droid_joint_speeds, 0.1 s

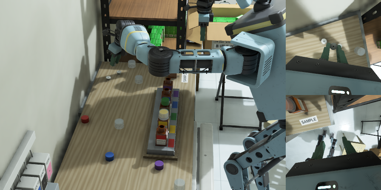R joints 139 15 -91 106 -69 89 -119, 398 -4 180, -1 0 -100, 50 -86 0, 56. L joints 119 45 -87 76 78 -77 32, 675 336 96, 35 1 -94, -1 -100 -1, 22. Torso joints 386. Base. Camera -514 1706 1102, 50 -67 -55, -80 -59 -1

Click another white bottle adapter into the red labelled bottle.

[0.00, 0.00, 0.00, 0.00, 0.00, 0.00, 0.00, 0.49, 0.03, 0.84, 0.15, 0.98, 0.06, -0.21, 0.11, 0.88, 0.000, 0.000, 0.000, 0.00]
